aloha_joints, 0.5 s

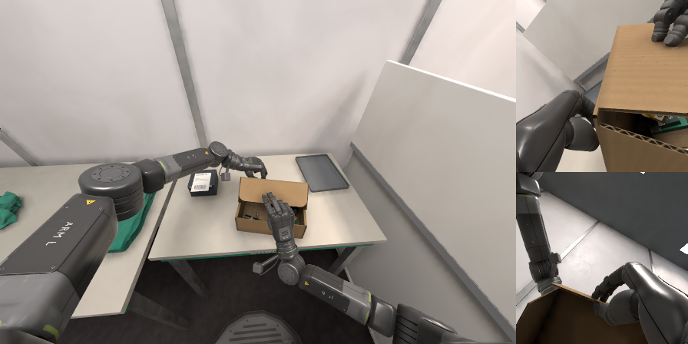R joints 12 28 -57 98 -124 -63 132, 434 -66 192, 97 22 10, -11 1 99, 2, tips 15 39 124, 25 54 126, 7 59 126, -10 41 57, -22 41 52. L joints 82 11 -105 49 -28 42 102, 580 -56 130, 5 -31 -95, -13 94 -31, 0, tips 15 -42 124, 24 -50 125, 6 -51 125, -10 -41 61, -22 -40 55. Torso joints 346. Base. Camera 79 -7 644, 73 -6 -68, -8 -100 0
[1.435, 0.197, -1.835, 0.860, -0.481, 0.733, 1.776, 0.00, 0.015, -0.042, 0.124, 0.024, -0.050, 0.125, 0.006, -0.051, 0.125, -0.010, -0.041, 0.061, -0.022, -0.040, 0.055, 0.204, 0.482, -1.004, 1.705, -2.161, -1.106, 2.304, 0.02, 0.015, 0.039, 0.124, 0.025, 0.054, 0.126, 0.007, 0.059, 0.126, -0.010, 0.041, 0.057, -0.022, 0.041, 0.052, 0.346, 0.000, 0.000, 0.000]

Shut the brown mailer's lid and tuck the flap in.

[1.430, 0.196, -1.838, 0.862, -0.482, 0.736, 1.774, 0.00, 0.016, -0.045, 0.123, 0.024, -0.048, 0.124, 0.006, -0.048, 0.124, -0.010, -0.040, 0.061, -0.021, -0.040, 0.055, 0.114, 0.523, -0.929, 1.902, -1.921, -0.875, 2.095, 0.13, 0.015, 0.032, 0.125, 0.025, 0.062, 0.126, 0.007, 0.067, 0.126, -0.010, 0.041, 0.059, -0.021, 0.040, 0.052, 0.346, 0.000, 0.000, 0.000]
